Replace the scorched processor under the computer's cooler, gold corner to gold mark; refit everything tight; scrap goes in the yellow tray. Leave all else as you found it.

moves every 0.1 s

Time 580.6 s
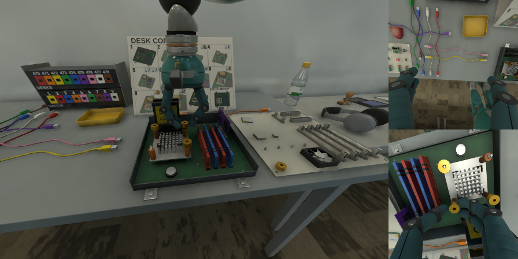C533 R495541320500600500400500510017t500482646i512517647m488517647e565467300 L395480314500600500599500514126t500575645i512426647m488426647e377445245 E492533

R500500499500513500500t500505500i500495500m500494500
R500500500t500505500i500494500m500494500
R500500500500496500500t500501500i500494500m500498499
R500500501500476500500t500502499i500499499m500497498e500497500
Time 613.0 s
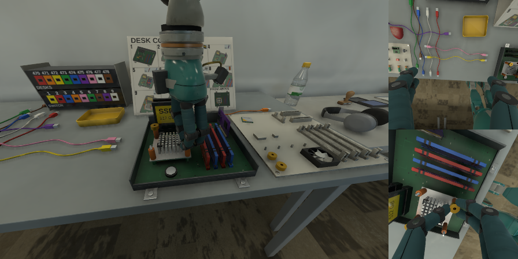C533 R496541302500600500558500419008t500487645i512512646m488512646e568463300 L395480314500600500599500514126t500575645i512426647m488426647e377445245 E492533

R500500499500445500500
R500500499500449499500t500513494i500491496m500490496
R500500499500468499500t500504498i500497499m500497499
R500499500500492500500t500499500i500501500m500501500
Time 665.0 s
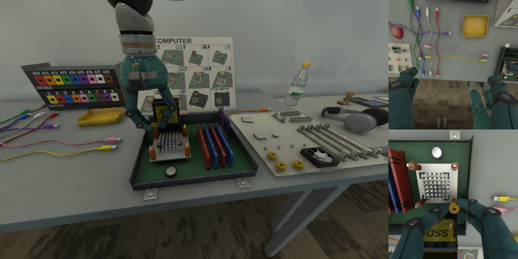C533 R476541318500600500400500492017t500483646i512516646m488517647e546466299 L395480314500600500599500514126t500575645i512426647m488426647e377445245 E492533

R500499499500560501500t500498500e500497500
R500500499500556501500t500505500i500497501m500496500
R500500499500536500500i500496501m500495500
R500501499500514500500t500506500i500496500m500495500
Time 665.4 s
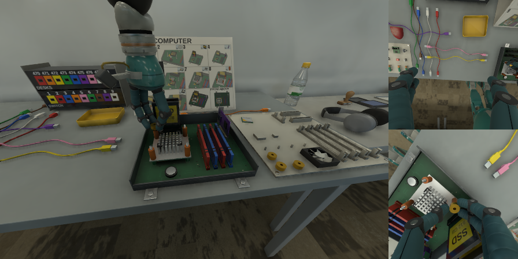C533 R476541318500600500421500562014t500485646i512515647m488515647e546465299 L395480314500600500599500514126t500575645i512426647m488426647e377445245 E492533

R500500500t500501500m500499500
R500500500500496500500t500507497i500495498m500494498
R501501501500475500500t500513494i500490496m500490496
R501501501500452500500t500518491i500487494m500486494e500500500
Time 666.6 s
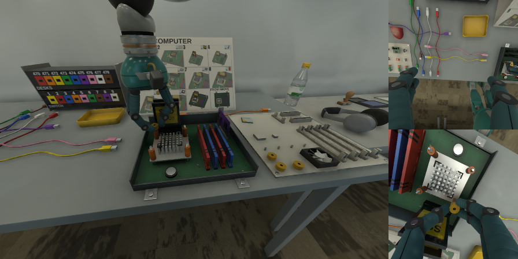C533 R476542318500600500413500451012t500485645i512513646m488515646e547467299 L395480314500600500599500514126t500575645i512426647m488426647e377445245 E492533

R500500499500558500500t500498500i500504500m500503500e499497500
R500500499500561500500m500502500
R500500499500561501500t500498500m500501500
R500500499500557501500t500504500i500497500m500496500e500498500
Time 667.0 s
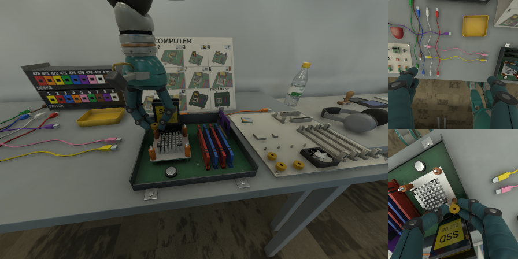C533 R476541318500600500407500536018t500483645i512517646m488518646e547466299 L395480314500600500599500514126t500575645i512426647m488426647e377445245 E492533

R500500500500536500500t500505500
Rt500505500m500495500
R500501499500502500500t500499500i500496501m500495500
R500501500500496500500t500504498i500499499m500498499
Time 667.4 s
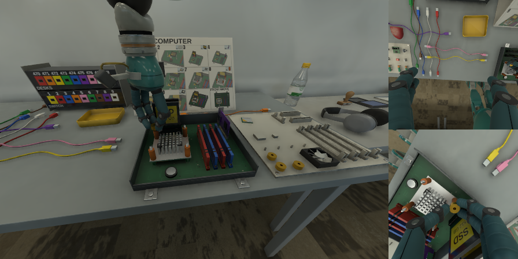C533 R476541318500600500423500564012t500485646i512514647m488514647e546465299 L395480314500600500599500514126t500575645i512426647m488426647e377445245 E492533

R500501500500475500500t500511495i500494497m500494497
R501500500500453500500t500516493i500490496m500490496
R500500501500442499500e500500500
R500500501500439499500m500490496
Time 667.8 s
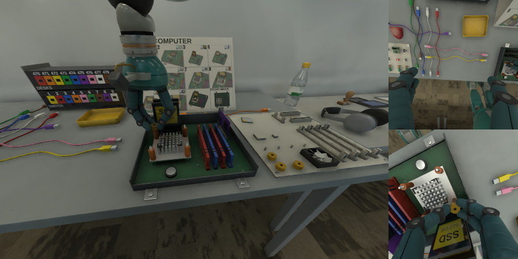C533 R476542318500600500401500511009t500487645i512513646m488513646e546466299 L395480314500600500599500514126t500575645i512426647m488426647e377445245 E492533

R499499501500439499500t500515493i500489495m500489495
R499500501500443500500t500512495i500492497m500491497e499500500
R499500500500464500500t500504498i500497499m500497499
R499499500500491500500t500499500i500501500m500501500
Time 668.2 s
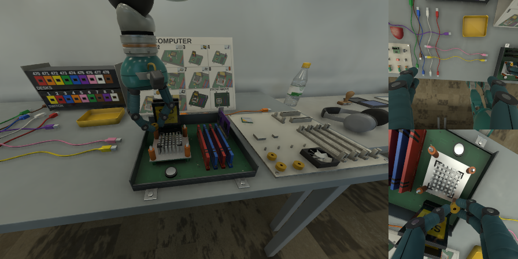C533 R476541318500600501420500441009t500487645i512513646m488513646e547466299 L395480314500600500599500514126t500575645i512426647m488426647e377445245 E492533

R500500499500523500500t500498500i500502500m500502500
R500500499500547500500t500498500i500504500m500504500
R500500499500558500500t500498500e499498500
R500500499500560501500
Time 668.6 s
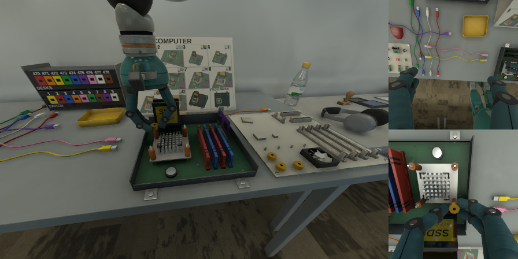C533 R476541318500600500402500481015t500484645i512515646m488516646e546466299 L395480314500600500599500514126t500575645i512426647m488426647e377445245 E492533

R500500499500560501500
R500500499500557500500t500504500i500497500m500497500e500497500
R500500499500536500500t500505500m500496500
R500500500t500505500i500496500
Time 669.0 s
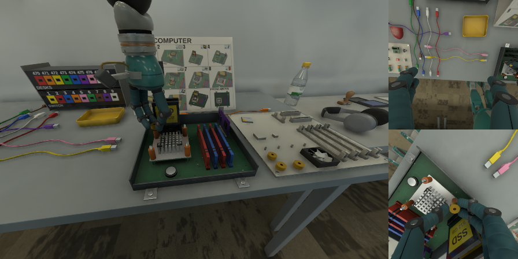C533 R476541318500600500422500562014t500485646i512515646m488516646e546465299 L395480314500600500599500514126t500575645i512426647m488426647e377445245 E492533

R500500500500502500500t500499500i500499501m500501500
R500500500500496500500t500506497i500497499m500495498
R500500501500475500500t500513494i500492496m500490496
R501500501500453500500
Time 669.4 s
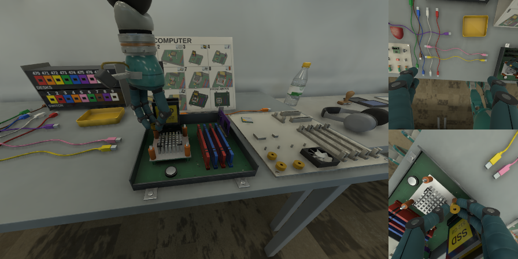C533 R476541318500600500414500551011t500486645i512513646m488515646e546465299 L395480314500600500599500514126t500575645i512426647m488426647e377445245 E492533

R500500502500442500500t500512495e500500499
R499499502500439499500i500495499m500493498
R499499501500439499500t500512495i500493498m500491497
R499500501500443500500t500510496i500494498m500493498
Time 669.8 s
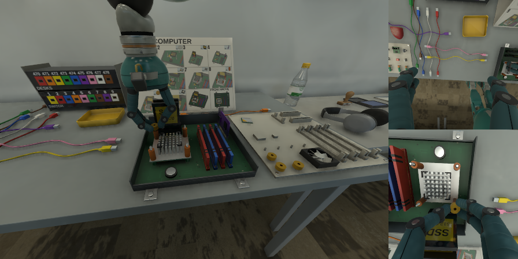C533 R476542318500600500406501467009t500487645i512513646m488514646e546467299 L395480314500600500599500514126t500575645i512426647m488426647e377445245 E492533

R499500500500464500500t500503499i500498499m500498499
R499500500500491500500t500499500i500501500m500501500e499497500
R499500499500523500500t500498500i500502500m500502500
R500500499500547500500t500497500i500503500m500503500
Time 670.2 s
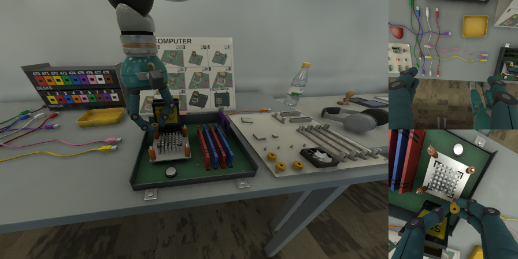C533 R476541318500600500413500451013t500485645i512513646m488515646e546466299 L395480314500600500599500514126t500575645i512426647m488426647e377445245 E492533

R500500499500558501500e500498500
R500500499500561501500
R500499499500561500500t500498500
R500501498500556500500t500504500i500498501m500497501e499498501
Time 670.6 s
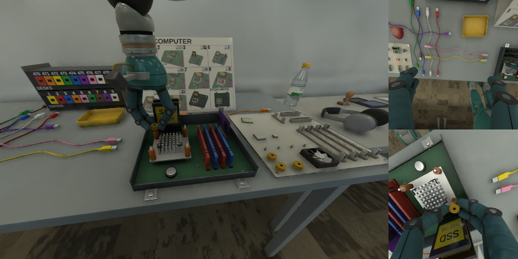C533 R476541318500600500403500526017t500483645i512516646m488517646e546466299 L395480314500600500599500514126t500575645i512426647m488426647e377445245 E492533

R500500499500535500500t500505500i500497501
R500500500500513500500i500497501m500496500
Ri500495500m500500499
Rt500506497i500496498m500495498
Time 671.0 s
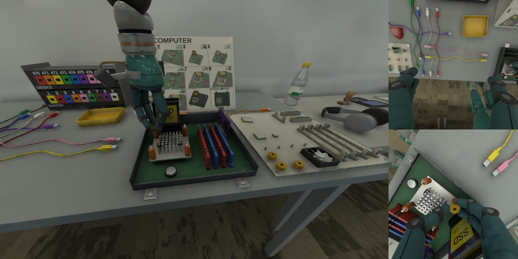C533 R476541318500600500422500563012t500486646i512513647m488516647e546465299 L395480314500600500599500514126t500575645i512426647m488426647e377445245 E492533

R500500500500500500500t500512494i500492496m500490496
Rt500512494
Ri500492497
hold
R500499501500496500500
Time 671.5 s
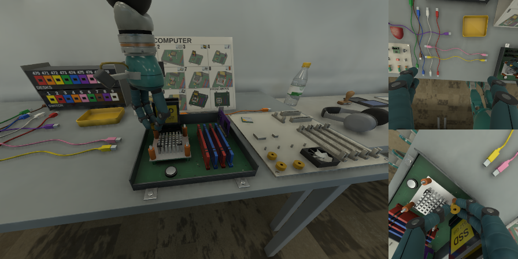C533 R476541318501600500423500563009t500487645i512513646m488514646e546465299 L395480314500600500599500514126t500575645i512426647m488426647e377445245 E492533

R500499501500475500500t500511496
R500499501500453500500
R500499501500442500500t500512495i500492497m500491497e501500500
R500499502500440500500m500492498
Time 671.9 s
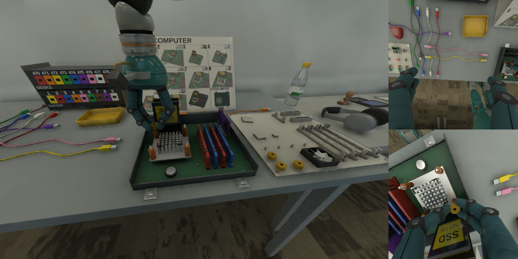C533 R476541318500600500401500511009t500487645i512512646m488514646e547466299 L395480314500600500599500514126t500575645i512426647m488426647e377445245 E492533

R499499501500440499500t500513494i500491496m500491497
R499500501500443499500t500511495i500493497m500493497e498500499
R499500501500464500500t500504499i500498499m500497499
R499499500500491500500t500499500i500501500m500501500
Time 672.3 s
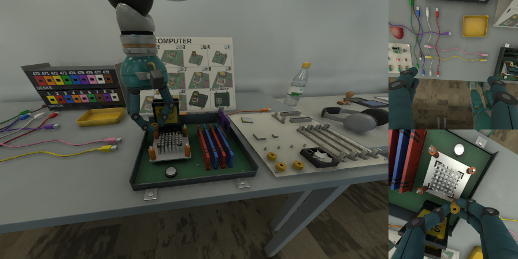C533 R476541318500600500420500440010t500487645i512513646m488514646e547466299 L395480314500600500599500514126t500575645i512426647m488426647e377445245 E492533

R500500499500523500500t500498500i500502500m500502500
R500500499500547500500t500497500i500503500m500503500
R500500499500558501500t500497500i500504500m500504500e500498500
R500500498500561501500m500502500
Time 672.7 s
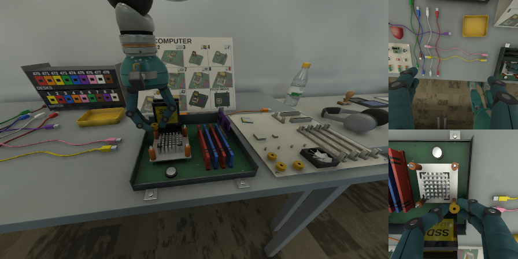C533 R476541318500600500402500481015t500484646i512515646m488516646e546466299 L395480314500600500599500514126t500575645i512426647m488426647e377445245 E492533

R500500499500560501500
R500501499500556500500t500505499i500497500m500496500e499498500
R500500499500536500500t500506499m500495500
R500500500500514500500t500505500i500496500
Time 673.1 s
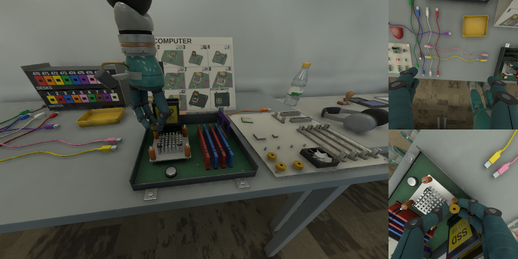C533 R476541318500600500420500560015t500484645i512516646m488516646e546465299 L395481314500600500599500514126t500575645i512426647m488426647e377445245 E492533

R500500500t500499500i500496500m500499500
R500500500500496500500t500504498i500498499m500497498
R500500500500474500500t500511495i500494497m500492497
R501500501500452500500t500517492i500490495m500488495
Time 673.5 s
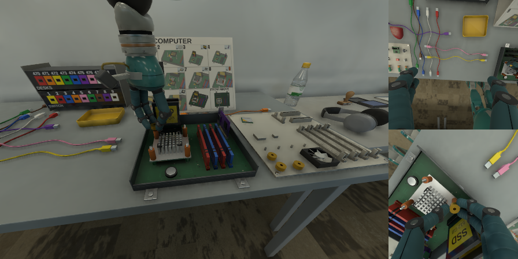C533 R476541318500600500414500552011t500486645i512514646m488514646e546466299 L395480314500600500599500514126t500575645i512426647m488426647e377445245 E492533

R500500501500441499500t500517493i500490496m500488496e500500500
R499499501500440499500t500515493
R499499501500440499500m500488496
R499499501499444500500t500511495i500493498m500491497e500500500
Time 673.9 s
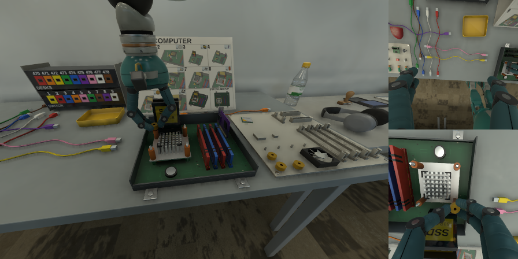C533 R476541318500600501406501467008t500488645i512512645m488513646e547466299 L395480314500600500599500514126t500575645i512426647m488426647e377445245 E492533

R499499500499464500500t500504498i500498499m500497499
R499499499500490500500t500499500i500501500m500501500
R499500499501523500500t500498500i500502500m500502500
R500500499500548500500t500498500i500503500m500504500
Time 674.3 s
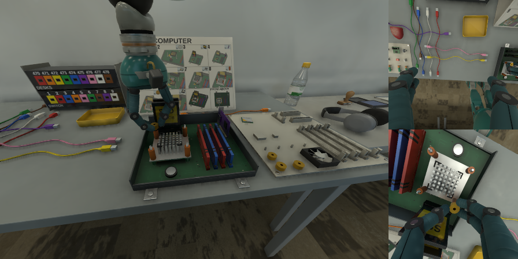C533 R476541318500600500413500451013t500485645i512514645m488515646e547466299 L395480314500600500599500514126t500575645i512426647m488426647e377445245 E492533

R500500499500558501500i500503500e500498500
R500500499500560501500
R500500499500560500500i500499500m500500499
R500501499500557500500t500503500i500498501m500496500e499498500
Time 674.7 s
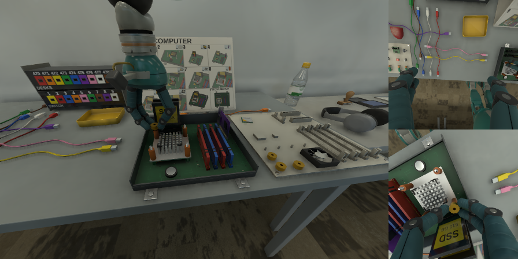C533 R476541318500600500406500535016t500484645i512516645m488517646e546466299 L395480314500600500599500514126t500575645i512426647m488426647e377445245 E492533

R500500499500536500500t500504500
R500499500500513500500i500497501
Rt500498500i500496500m500501500
R500500500t500501500i500499500m500499500
